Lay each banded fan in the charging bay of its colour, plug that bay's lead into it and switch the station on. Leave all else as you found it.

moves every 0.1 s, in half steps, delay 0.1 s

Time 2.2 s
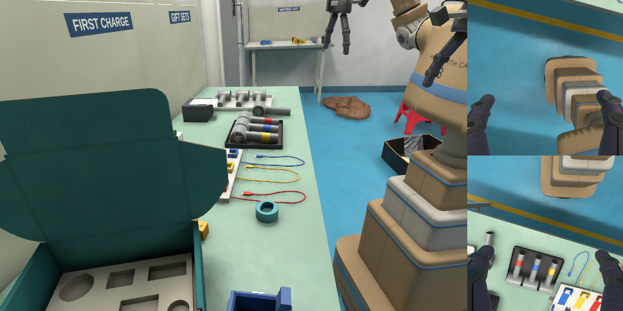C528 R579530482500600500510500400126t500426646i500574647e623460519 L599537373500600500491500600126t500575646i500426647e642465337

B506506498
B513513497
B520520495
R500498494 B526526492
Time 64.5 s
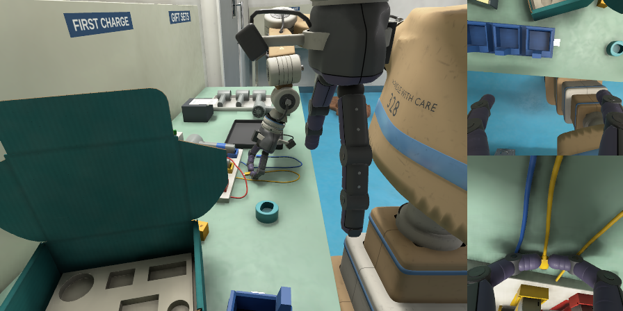C528 R506605417461592493515498401007t500488629i500511630e533512468 L520537309500600500505500600126t500575646i500426647e557465267

R498472500486516488500t500517489i500474480
R496460503481522482500t500514491i500478484
R488452504477526477500t500510494i500483489
R482446504472530474500t500508495i500486491
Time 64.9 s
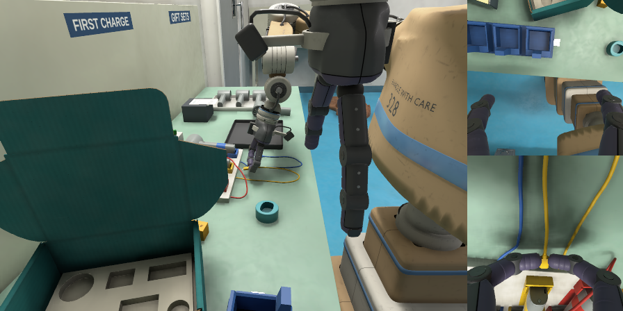C528 R505600417469594487502488401006t500488629i500511630e536510472 L520537309500600500505500600126t500575646i500426647e557465267

R477444505470534472500
R472448504470534472500
R466456505470532472500
R465460507472532472500t500509494i500485490
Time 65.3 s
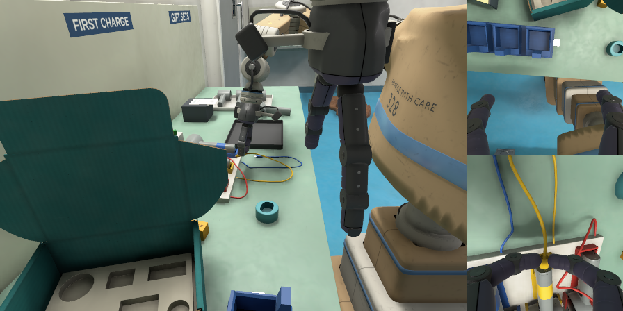C528 R499588418485594471471467410006t500488629i500511630e542507480 L520537309500600500505500600126t500575646i500426647e557465267

R461464508470532470500t500509495i500486491
R459468508470534470500t500508495
R457472508470534472500t500509494i500485490
R457476508472534474500
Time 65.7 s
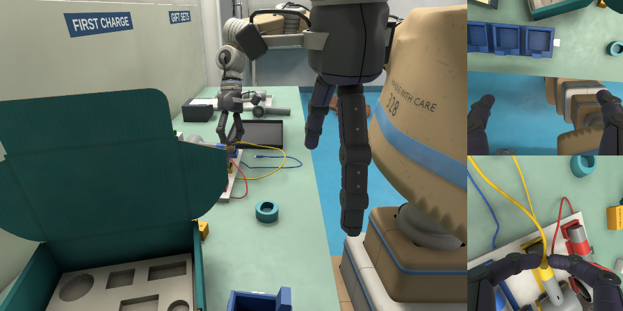C528 R491582419495589455447460426006t500488629i500511630e542509480 L520537309500600500505500600126t500575646i500426647e557465267

R457480508472534472500t500511493i500482488
R456484506472532472500t500513491i500480485
R457488508470532472500t500515490i500477483
R457492508470534472500t500517488i500475480
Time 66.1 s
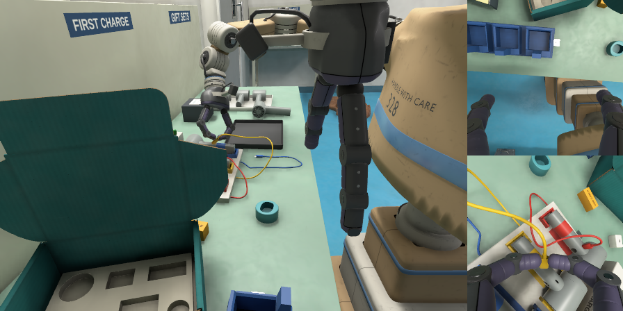C528 R482578420500578438423460450006t500488629i500511630e538512476 L520537309500600500505500600126t500575646i500426647e557465267

R461496508472534474500t500518487i500473478
R465500507472534472500i500472477e480530471
R469504506472534472500e484536474
R473506506472534474500e488544475
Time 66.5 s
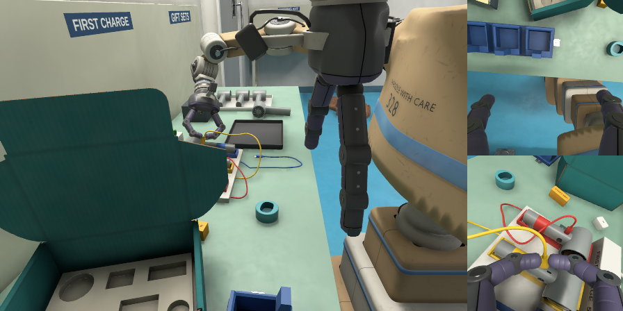C528 R472578422497562422405473482006t500488629i500511630e533520469 L520537309500600500505500600126t500575646i500426647e557465267

R480510503472534474500
R486512502472532476500
R492514501477528479500t500517488i500474479
R496512501481522482500t500514491i500478484
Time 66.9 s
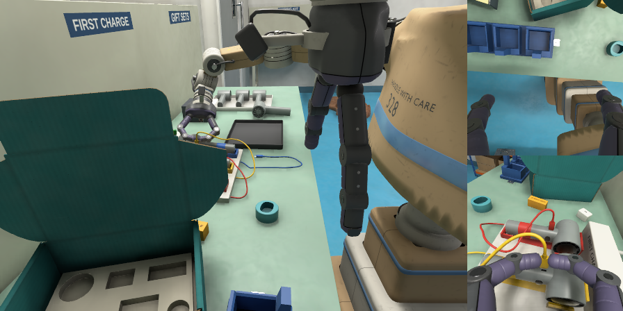C528 R468580422489547413401490507006t500488629i500511630e532529468 L520537309500600500505500600126t500575646i500426647e557465267

R500508500486516486500t500510494i500483489
R502504498491510491500t500508495i500486491
R504502499495506497500
Rt500510495i500485491
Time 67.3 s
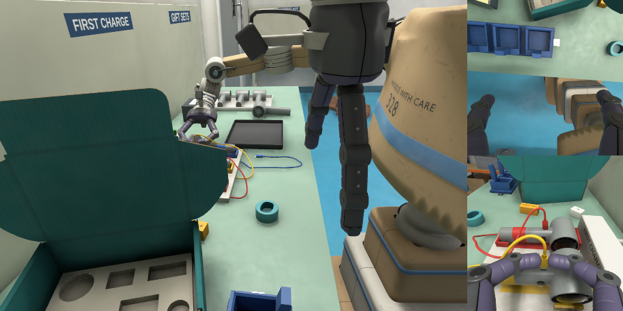C528 R467582423484542411401498516006t500488629i500511630e533533468 L520537309500600500505500600126t500575646i500426647e557465267

hold
hold
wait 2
R507494495
hold
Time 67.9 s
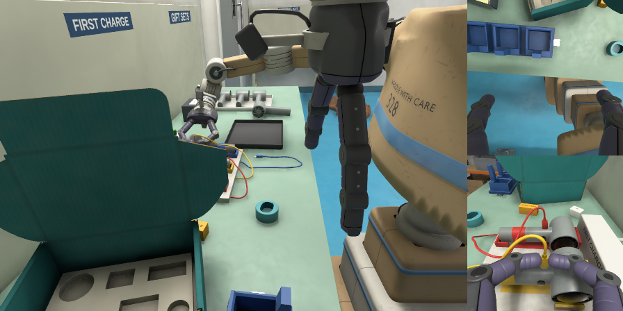C528 R467582422484542410401498516006t500488630i500511631e533533469 L520537309500600500505500600126t500575646i500426647e557465267

hold
hold
R503502494498500500500
R503506492496500501500
R505510493
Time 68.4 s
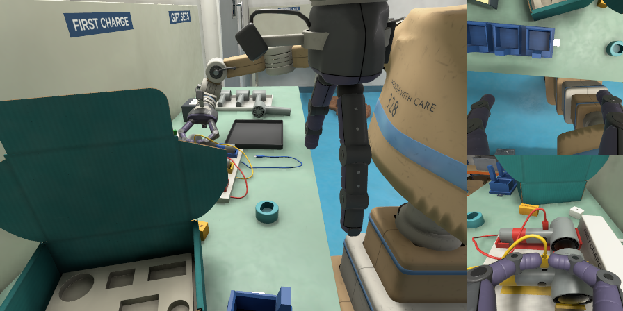C528 R467582422484541410401498516006t500488630i500511631e533533469 L520537309500600500505500600126t500575646i500426647e557465267

R504508497
R504506499
hold
R504502497500502500500t500512493i500481488
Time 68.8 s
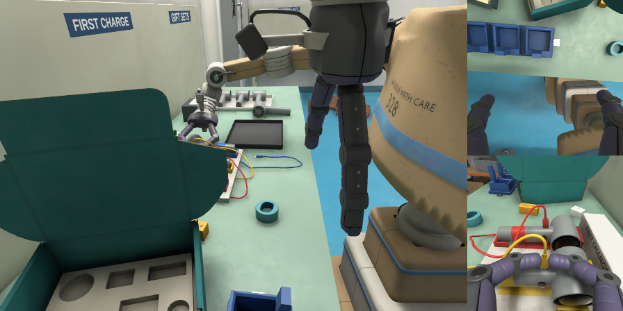C528 R467584422484540410401498516006t500488630i500511631e533535467 L520537309500600500505500600126t500575646i500426647e557465267

Rt500514491i500478485
R502500500t500516490i500476483
Rt500517488i500474480
R500500498t500519486i500471477
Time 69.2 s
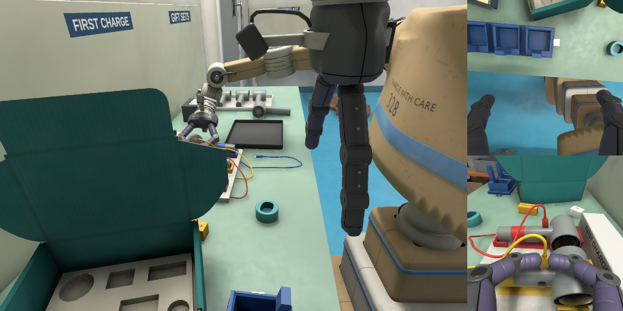C528 R467585422484540410401498517006t500488630i500511631e533535467 L520537309500600500505500600126t500575646i500426647e557465267

Rt500520485i500470475
R500500500
hold
hold
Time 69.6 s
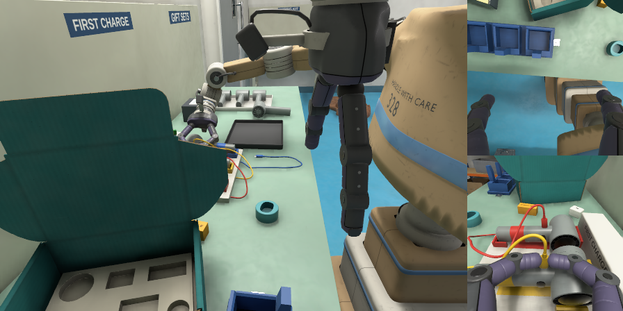C528 R467585422484540410401498517006t500488630i500510631e533535467 L520537309500600500505500600126t500575646i500426647e557465267

R504500497499502506500
R506500499497504510500
R506502499499504510500
R506504499501502508500
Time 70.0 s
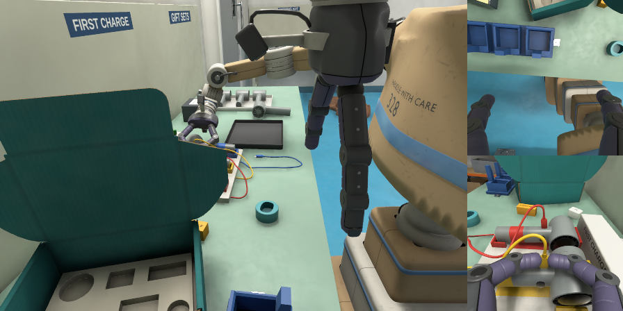C528 R467585422481538409402495518006t500488630i500511631e534537469 L520537309500600500505500600126t500575646i500426647e557465267

R506506499501500506500
R506510499501500504500
R504512499
R504514499502500502500
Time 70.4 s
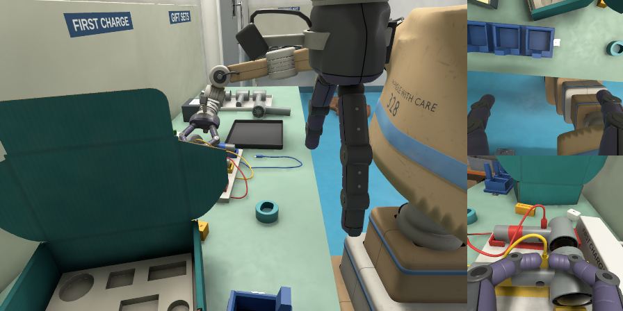C528 R467585422479537410402490519006t500488630i500511631e536538471 L520537309500600500505500600126t500575646i500426647e557465267

R504516499
R504518501
hold
hold
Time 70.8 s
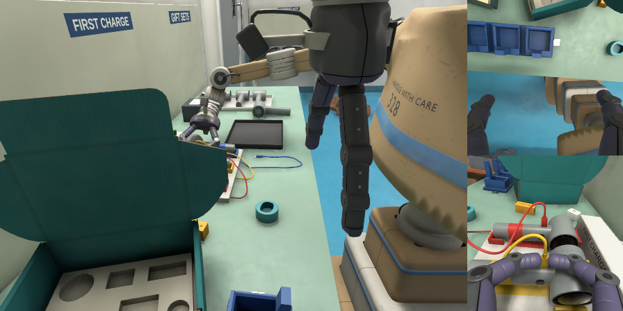C528 R467586422479537410402489518006t500488630i500511631e536539471 L520537309500600500505500600126t500575646i500426647e557465267

R504506499i500470475
R506500499t500514490i500477483
R506498499t500502497i500494494
R506498501502500502500t500494500i500507499
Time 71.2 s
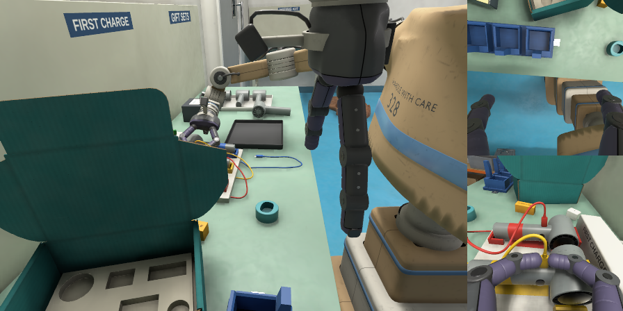C528 R467586422479538410402490519006t500488630i500511631e536539472 L520537309500600500505500600126t500575646i500426647e557465267

R509492507505496503500t500492500i500509499
R512482514509492507500t500491501i500510501
R516472524518486512500t500496500i500505501
R523466531527480516500
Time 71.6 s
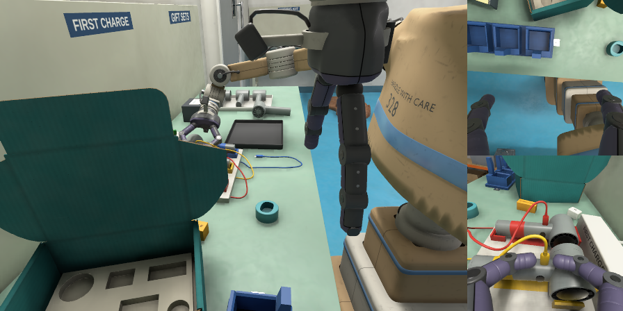C528 R468584424481541411402485514023t500480630i500519630e536535473 L520537309500600500505500600126t500575646i500426647e557465267

R531462536533476520500t500501500
R542462539537472521500
R551466535540470523500
R559472530540468525500
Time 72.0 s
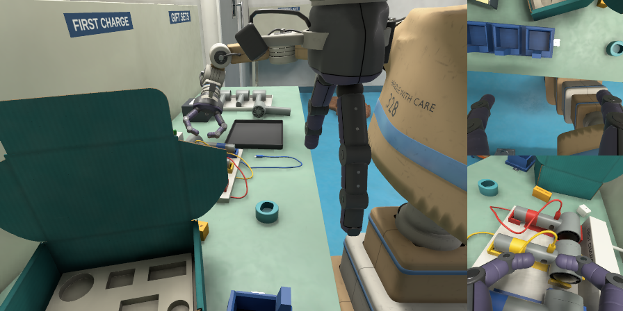C528 R473578431488557419404472495023t500480630i500520631e538525478 L520537309500600500505500600126t500575646i500426647e557465267

R562480526540468523500
R566486523540468523500
R567492517540470523500
R568498513540470525500
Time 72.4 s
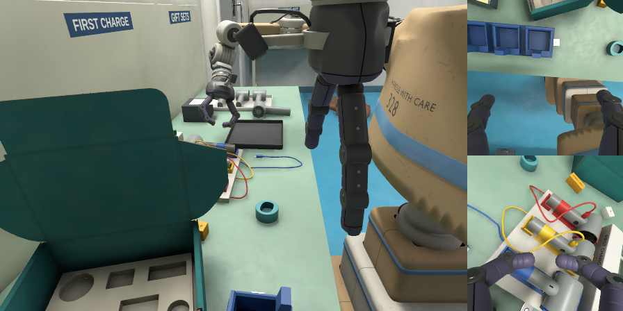C528 R487575439492578438416461461023t500480630i500520631e549516490 L520537309500600500505500600126t500575646i500426647e557465267

R568504509540468525500e538472525
R567510505540468523500e533470520
R567518501540468523500
R565526501540470523500
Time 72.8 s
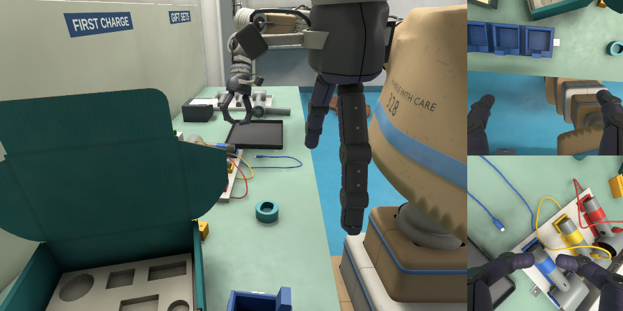C528 R501577442487591461435463434023t500480630i500520631e558511495 L520537309500600500505500600126t500575646i500426647e557465267

R559532500540470523500
R554538498542470522500e493488493
R548546497542468522500e479484483
R540550496540468525500e466486471
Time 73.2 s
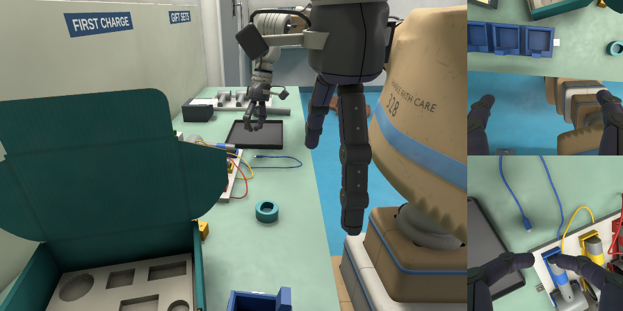C528 R511584443479596482454474415023t500480630i500520631e559510496 L520537309500600500505500600126t500575646i500426647e557465267

R530552496538472523500e450488461
R520550497533474520500e442488450
R512540498524480515500e449498451
R506526497518486510500
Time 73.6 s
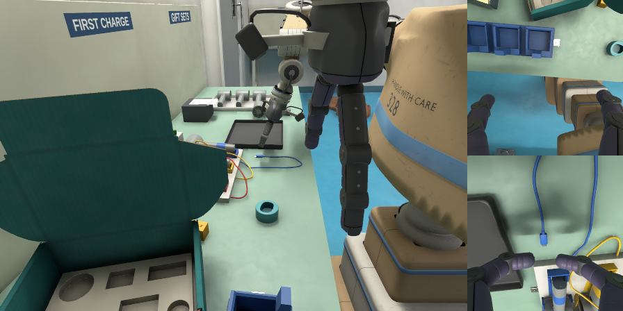C528 R517596443464593503479495402023t500480630i500520631e547507486 L520537309500600500505500600126t500575646i500426647e557465267

R504512497509494505500
hold
hold
hold
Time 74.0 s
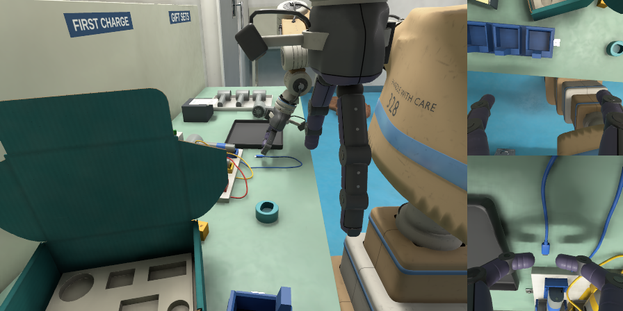C528 R517599443460592507483500402023t500480630i500520631e544508483 L520537309500600500505500600126t500575646i500426647e557465267

hold
R500498500
R498498502
hold
hold
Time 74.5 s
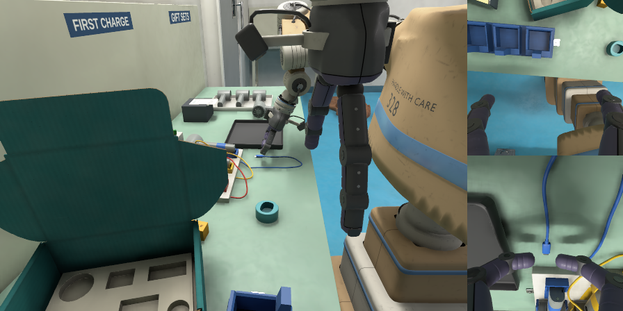C528 R517599443460592507483500402023t500480630i500520631e545508483 L520537309500600500505500600126t500575646i500426647e557465267

R502498500
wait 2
R501508496500498502500
R499518494
R499522494500498500500
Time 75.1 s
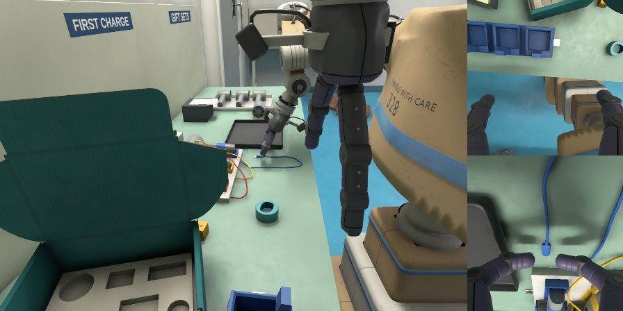C528 R516601443460591507483500401023t500480630i500520631e544510483 L520537309500600500505500600126t500575646i500426647e557465267

R499518496500496500500
R501512494500492500500
R501504490500488500500
R500498486500486500500
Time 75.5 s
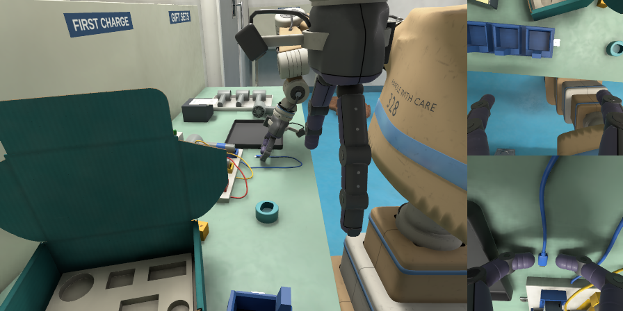C528 R516605442460591505487500401023t500480630i500520631e544513483 L520537309500600500505500600126t500575646i500426647e557465267

R500496488500488500500
R501498494
R502500500500502500500
R503504504500506500500
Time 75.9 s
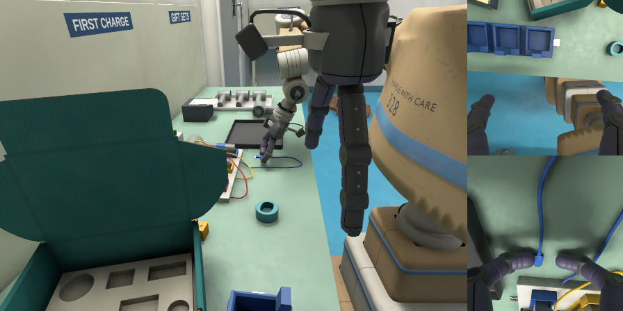C528 R516605440460591503494500400023t500480630i500520631e544514484 L520537309500600500505500600126t500575646i500426647e557465267

R503504504500506500500
R504502501
R504502501i500499500
hold
hold
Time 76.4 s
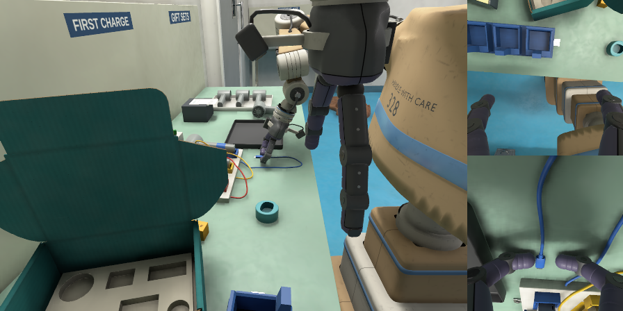C528 R516605440460591504491500400022t500481629i500519630e544514484 L520537309500600500505500600126t500575646i500426647e557465267

Rt500504501i500496501
hold
R502504502i500496501
R502504500t500503501i500496501
Ri500496501
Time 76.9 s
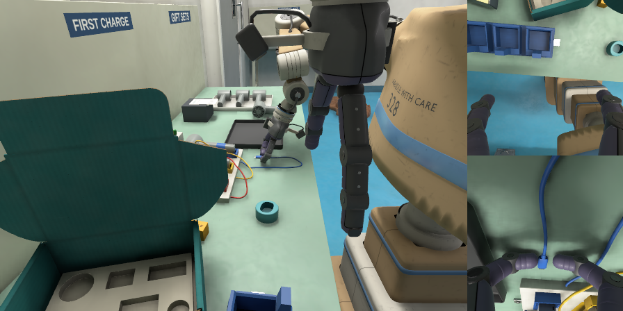C528 R516605441460591504491500400015t500484629i500516630e544514484 L520537309500600500505500600126t500575646i500426647e557465267

Rt500502501i500496501
Rt500502501i500496501
Rt500503501i500498501
Rt500504497i500491495
Rt500511492i500481487
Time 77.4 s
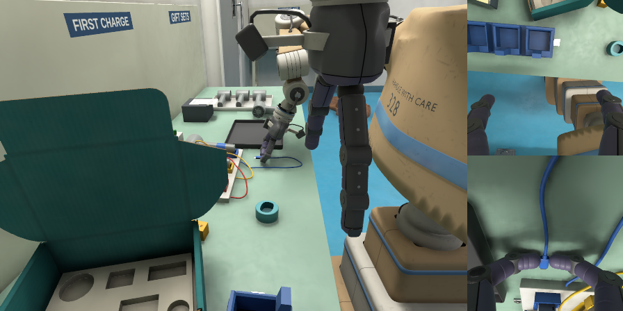C528 R516605440460591504491500400009t500487630i500512630e544514484 L520537309500600500505500600126t500575646i500426647e557465267

Rt500517487i500473478
Rt500517489i500474480
Rt500518488i500472479
hold
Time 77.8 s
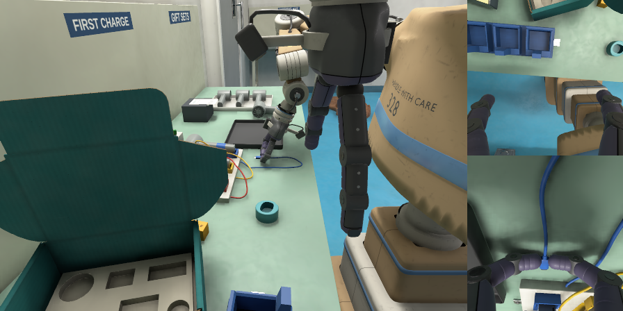C528 R516606440460591504491500400007t500488628i500511629e544515484 L520537309500600500505500600126t500575646i500426647e557465267

hold
R502492500495504497500
R502484502491508493500
R498470502484514490500t500516489i500474480
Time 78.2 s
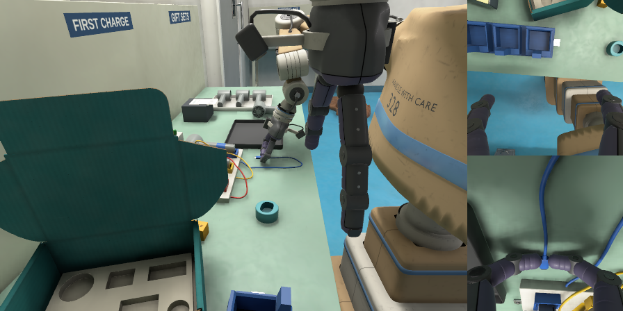C528 R516605440461592503490499401007t500488629i500511630e544514484 L520537309500600500505500600126t500575646i500426647e557465267

R494456501478520485500t500513491i500478484
R484446502473526480500t500510494i500483489
R476442503468530476500t500508496i500486492
R468444502466532474500t500508495
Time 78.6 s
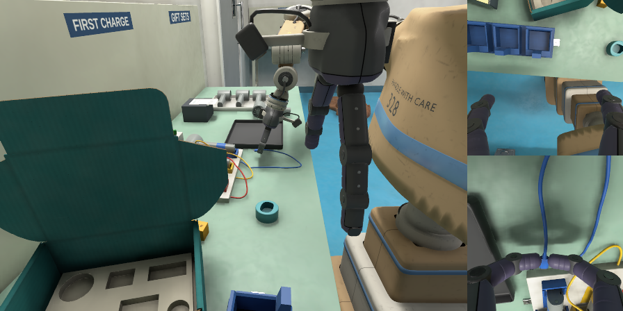C528 R514598441471595494475486404006t500488629i500511630e552510491 L520537309500600500505500600126t500575646i500426647e557465267

R460448504464532473500
R456454504464530475500
R452456507464530475500t500509494i500485490
R449462507464532475500
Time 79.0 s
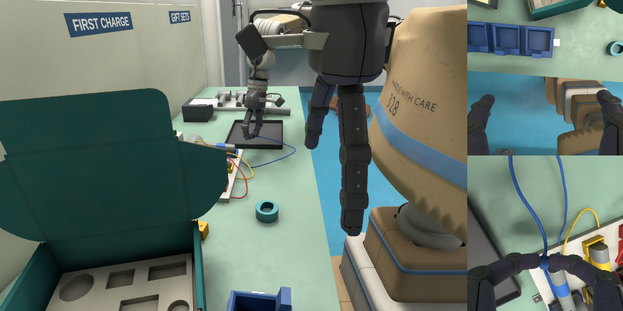C528 R505586441486595472448469421006t500487629i500511630e556509494 L520537309500600500505500600126t500575646i500426647e557465267

R444468506464532473500
R444474506466532474500t500511493i500482488
R442478506466532474500t500513491i500480485
R445482508466532474500t500515490i500477483
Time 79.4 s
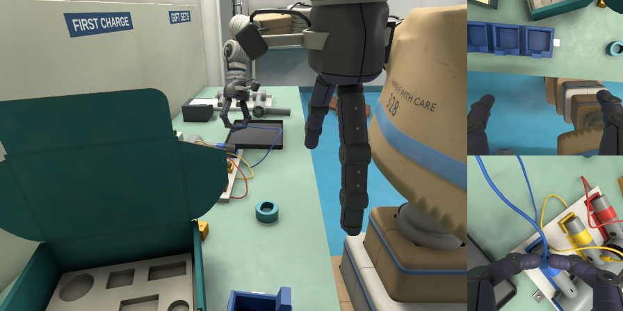C528 R495580442495588453428464441006t500488629i500511630e552510490 L520537309500600500505500600126t500575646i500426647e557465267

R445488508466532474500t500516488i500475480
R447492508466532476500t500518486i500472477e447520443
R450496505466534476500e449530441
R456500506466534476500t500519486i500471476e454544444
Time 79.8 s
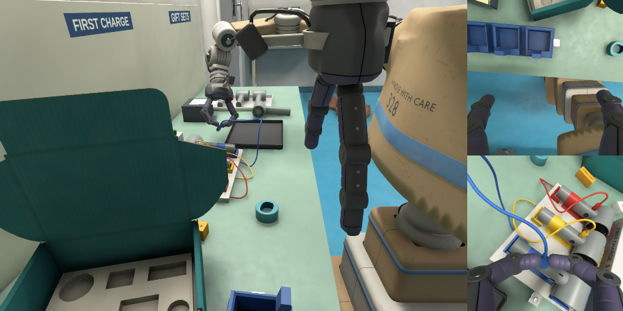C528 R483578444498574433410469468006t500488629i500511630e541513480 L520537309500600500505500600126t500575646i500426647e557465267

R460504506464534475500e462560449
R468510504466532476500e477568463
R476512503469530478500
R486514502471526480500
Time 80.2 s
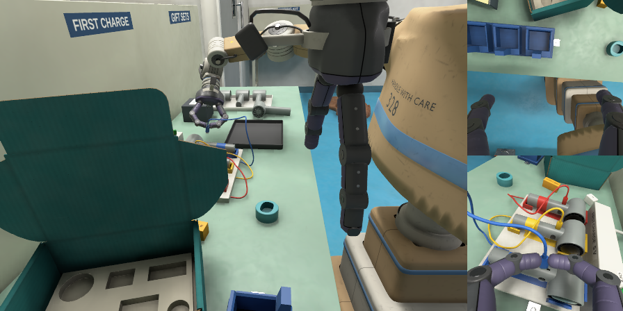C528 R473579445492555417401484499006t500488630i500511630e533527470 L520537309500600500505500600126t500575646i500426647e557465267

R494512501475522483500
R500510500482516488500t500518487i500472478
R502504500489512493500t500515490i500477483
R504500497494506497500t500511493i500481488
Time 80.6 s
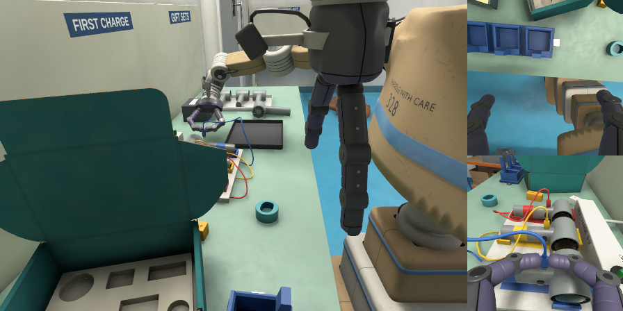C528 R471582445486543411401496514006t500488630i500511630e533533469 L520537309500600500505500600126t500575646i500426647e557465267

Rt500509495i500485491
hold
hold
hold
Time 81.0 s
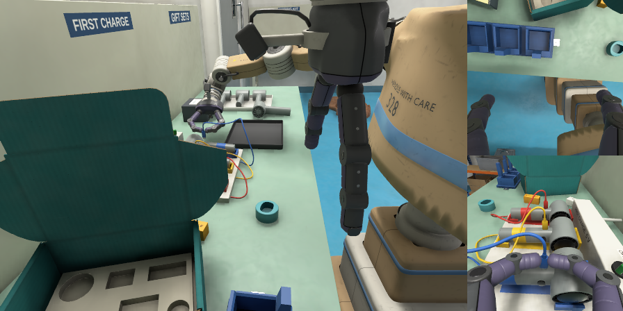C528 R471582445484541410401498516006t500488630i500510631e534535469 L520537309500600500505500600126t500575646i500426647e557465267

hold
hold
hold
hold
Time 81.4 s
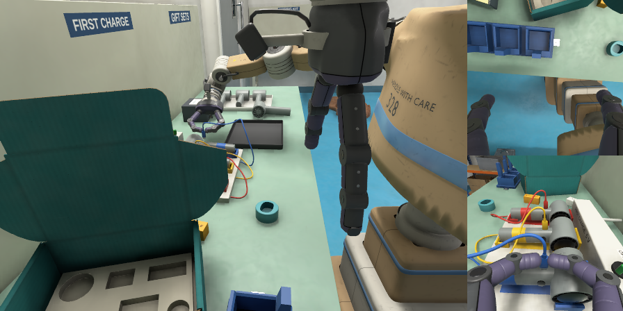C528 R471582445484541410401497516006t500488630i500510631e534535469 L520537309500600500505500600126t500575646i500426647e557465267

hold
hold
hold
hold
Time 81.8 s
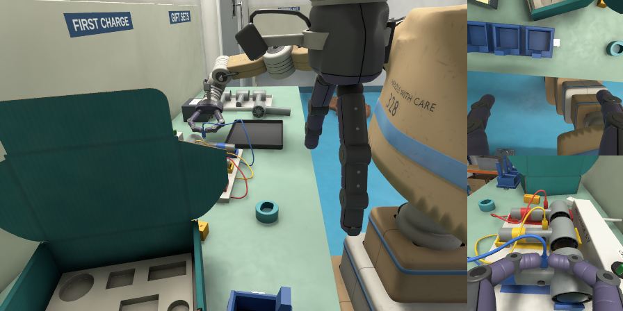C528 R471582445484541410401497516006t500488630i500510631e534534469 L520537309500600500505500600126t500575646i500426647e557465267

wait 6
R506498497
R505502493
R505506489500502498500
R505506489
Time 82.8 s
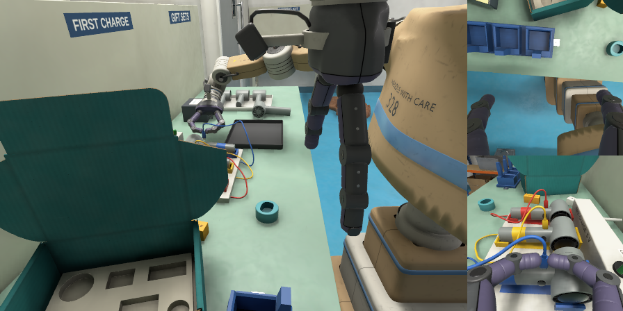C528 R471583444484541410401498517006t500488630i500510631e534535469 L520537309500600500505500600126t500575646i500426647e557465267

R505506493
R504504497
R504502497
Re505502507
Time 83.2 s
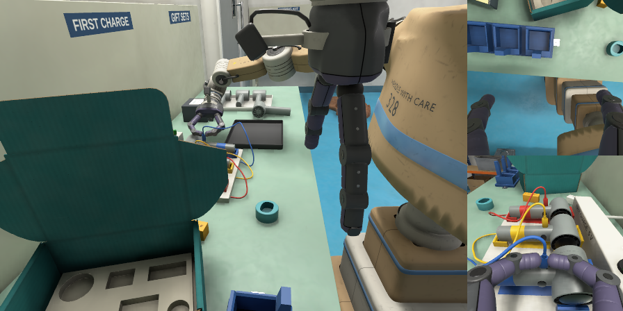C528 R471585444484541410401498517006t500487630i500510631e534536468 L520537309500600500505500600126t500575646i500426647e557465267

R504500497500500500500t500512493i500482488
Rt500514491i500479485
R502498498t500516490i500476483
R500498498t500518488i500474480
